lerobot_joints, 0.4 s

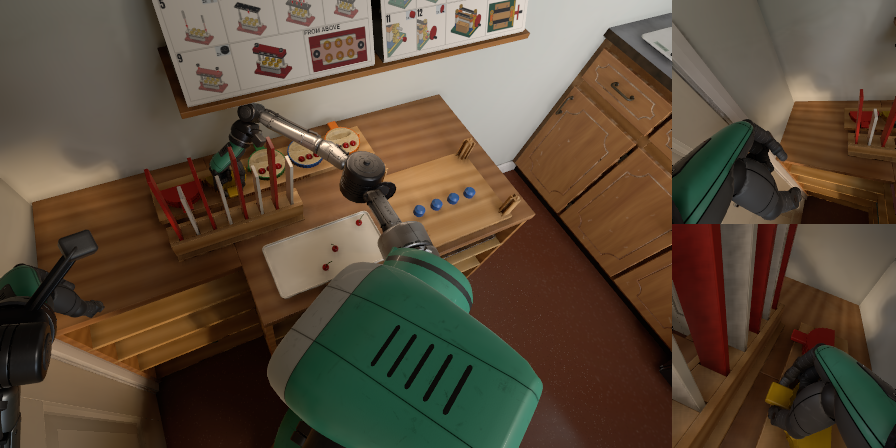R joints 97 44 -78 46 123 -84 -49, 628 -296 46, -29 20 -93, 57 82 0, 13, tips 15 27 124, 15 67 125, 7 44 65, -10 42 57, -21 41 52. L joints 132 44 -64 94 93 -99 60, 499 126 402, 0 -29 -96, -100 0 0, 23, tips 14 -20 124, 15 -73 125, 6 -43 74, -10 -40 66, -22 -39 59. Torso joints 154. Base. Camera 151 129 923, 18 -48 -86, -87 -49 9
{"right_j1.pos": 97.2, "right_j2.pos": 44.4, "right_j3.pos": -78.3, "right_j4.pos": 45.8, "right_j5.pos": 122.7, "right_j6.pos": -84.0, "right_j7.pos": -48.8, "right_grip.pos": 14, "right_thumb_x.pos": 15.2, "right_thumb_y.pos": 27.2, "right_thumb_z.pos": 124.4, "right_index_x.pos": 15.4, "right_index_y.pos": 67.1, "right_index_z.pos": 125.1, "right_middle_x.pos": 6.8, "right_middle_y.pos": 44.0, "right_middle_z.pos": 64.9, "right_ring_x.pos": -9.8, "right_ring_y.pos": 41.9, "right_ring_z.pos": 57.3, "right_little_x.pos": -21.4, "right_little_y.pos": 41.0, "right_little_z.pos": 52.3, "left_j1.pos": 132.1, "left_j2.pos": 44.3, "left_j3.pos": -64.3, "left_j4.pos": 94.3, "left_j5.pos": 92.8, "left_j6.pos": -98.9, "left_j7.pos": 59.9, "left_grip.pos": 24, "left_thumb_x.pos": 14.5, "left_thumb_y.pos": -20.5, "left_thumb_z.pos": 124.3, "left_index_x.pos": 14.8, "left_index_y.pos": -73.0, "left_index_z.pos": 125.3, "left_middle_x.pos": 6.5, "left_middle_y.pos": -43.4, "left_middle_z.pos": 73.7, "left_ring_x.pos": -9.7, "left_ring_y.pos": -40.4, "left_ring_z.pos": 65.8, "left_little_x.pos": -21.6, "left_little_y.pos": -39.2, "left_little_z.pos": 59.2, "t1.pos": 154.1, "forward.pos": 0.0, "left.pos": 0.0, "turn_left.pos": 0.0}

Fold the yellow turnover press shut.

{"right_j1.pos": 98.0, "right_j2.pos": 44.3, "right_j3.pos": -78.1, "right_j4.pos": 45.6, "right_j5.pos": 122.5, "right_j6.pos": -84.9, "right_j7.pos": -48.2, "right_grip.pos": 20, "right_thumb_x.pos": 14.9, "right_thumb_y.pos": 22.3, "right_thumb_z.pos": 124.5, "right_index_x.pos": 15.3, "right_index_y.pos": 71.2, "right_index_z.pos": 125.1, "right_middle_x.pos": 6.8, "right_middle_y.pos": 44.1, "right_middle_z.pos": 64.8, "right_ring_x.pos": -10.0, "right_ring_y.pos": 41.4, "right_ring_z.pos": 57.8, "right_little_x.pos": -21.0, "right_little_y.pos": 41.0, "right_little_z.pos": 52.3, "left_j1.pos": 132.1, "left_j2.pos": 44.4, "left_j3.pos": -64.3, "left_j4.pos": 94.3, "left_j5.pos": 92.8, "left_j6.pos": -98.8, "left_j7.pos": 59.9, "left_grip.pos": 24, "left_thumb_x.pos": 14.6, "left_thumb_y.pos": -20.3, "left_thumb_z.pos": 124.3, "left_index_x.pos": 14.8, "left_index_y.pos": -73.0, "left_index_z.pos": 125.2, "left_middle_x.pos": 6.5, "left_middle_y.pos": -43.5, "left_middle_z.pos": 73.9, "left_ring_x.pos": -9.8, "left_ring_y.pos": -39.9, "left_ring_z.pos": 65.3, "left_little_x.pos": -21.4, "left_little_y.pos": -39.3, "left_little_z.pos": 59.2, "t1.pos": 154.2, "forward.pos": 0.0, "left.pos": -0.1, "turn_left.pos": 0.0}
